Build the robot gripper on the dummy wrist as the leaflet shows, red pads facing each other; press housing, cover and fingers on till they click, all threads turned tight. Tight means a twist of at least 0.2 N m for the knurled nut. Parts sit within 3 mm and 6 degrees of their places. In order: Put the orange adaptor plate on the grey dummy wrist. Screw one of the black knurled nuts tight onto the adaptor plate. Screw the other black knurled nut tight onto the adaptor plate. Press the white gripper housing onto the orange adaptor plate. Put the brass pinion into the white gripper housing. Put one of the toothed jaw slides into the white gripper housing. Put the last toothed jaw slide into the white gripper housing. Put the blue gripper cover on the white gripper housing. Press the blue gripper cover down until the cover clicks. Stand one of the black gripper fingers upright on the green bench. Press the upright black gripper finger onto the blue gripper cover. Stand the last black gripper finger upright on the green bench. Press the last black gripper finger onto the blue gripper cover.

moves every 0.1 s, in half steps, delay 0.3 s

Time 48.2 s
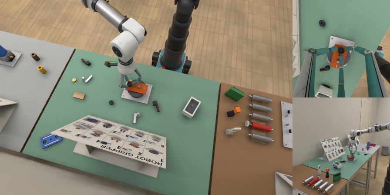C567 R481699352500600500534500594030t500479699i518511699m481511700e432610428

R503506501500384500500e498490501
R503504501500420500500
hold
hold
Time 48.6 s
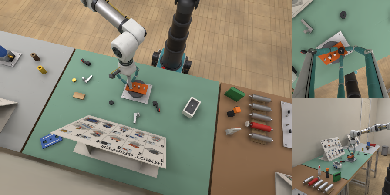C567 R482700352500600500462500593030t500479699i518511699m481511700e433609427

hold
hold
hold
R501496502498504501500t500505500i496498500m504497500
